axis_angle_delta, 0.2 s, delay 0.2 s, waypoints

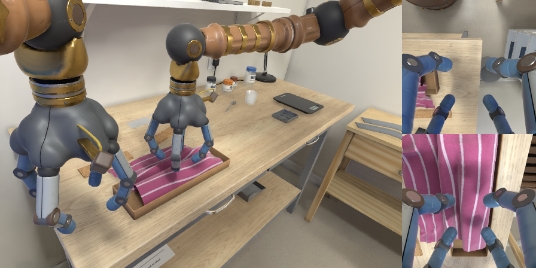R 555 63 984, 0 0 -100, -71 70 0, 69, tips 0 -44 179, 45 0 179, 0 44 179, -44 0 179. L 486 329 1048, 0 0 -100, -71 70 0, 79, tips 0 49 179, 49 0 179, 0 -49 179, -50 0 179. Base. Camera 161 407 1367, 59 -63 -51, -68 -72 10

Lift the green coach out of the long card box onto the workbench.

right position: -0.1 0.0 -4.2; rotation: -0.17 -0.87 0.46 1.0; gripper: 6.9; thumb: 0.0 0.0 0.0; index: 0.0 0.0 0.0; middle: 0.0 0.0 0.0; ring: 0.0 0.0 0.0
left position: 0.0 0.0 0.0; rotation: -0.15 -0.99 -0.01 0.9; thumb: 0.0 0.0 0.0; index: 0.0 0.0 0.0; middle: 0.0 0.0 0.0; ring: 0.0 0.0 0.0
base: 0.0 0.0 0.0
